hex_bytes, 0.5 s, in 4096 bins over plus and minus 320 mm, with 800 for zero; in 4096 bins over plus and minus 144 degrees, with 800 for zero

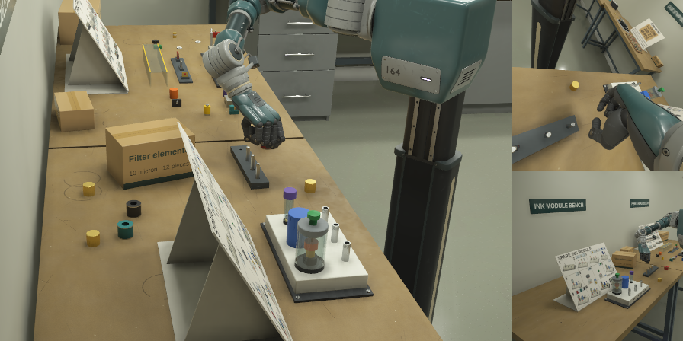R 45 697 1586, 0 100 -1, 85 0 -53, 6, tips 17 32 106, 18 62 107, 6 44 74, -10 40 66, -21 39 59. Base. Camera 803, 2 43 90, 100 -5 0

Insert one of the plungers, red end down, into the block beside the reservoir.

9316C68958027FA7F6ED5800800800800800800800800800800800800800800800800800800
